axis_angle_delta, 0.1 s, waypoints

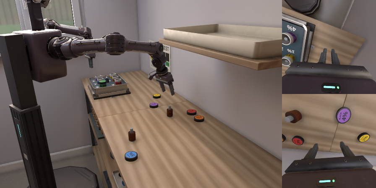R 533 -541 101, 29 -7 -96, 23 97 0, 75. L 585 300 147, 0 0 -100, 24 97 0, 15. Base. Camera -580 -1382 587, 68 65 -33, 68 -73 -6

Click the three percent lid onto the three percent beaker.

right position: -0.6 -9.7 -1.8; rotation: -0.08 -0.17 -0.98 8.4
left position: 0.0 0.0 0.0; rotation: 0.67 0.69 0.28 0.2
base: 0.0 0.0 0.0
